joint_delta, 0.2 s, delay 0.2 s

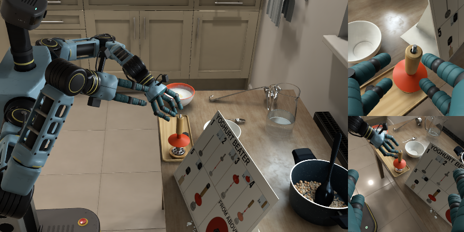R joints 68 85 -10 114 -53 87 -103, 370 -268 1216, 52 64 -57, 82 -57 11, 112, tips 19 -66 131, 19 66 131, -19 66 131, -19 -66 131. L joints 73 46 -73 119 -130 57 -47, 541 36 932, 64 -46 -62, -58 -81 1, 37, tips 19 27 131, 19 -26 131, -19 -26 131, -19 26 131. Torso joints 589. Base. Camera 403 -1181 1778, 9 81 -58, 100 -9 3

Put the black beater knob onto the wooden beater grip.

R501499499500498501500500 L400618476524407396517501t500500500i500500500m500500500r500500500 B500500500
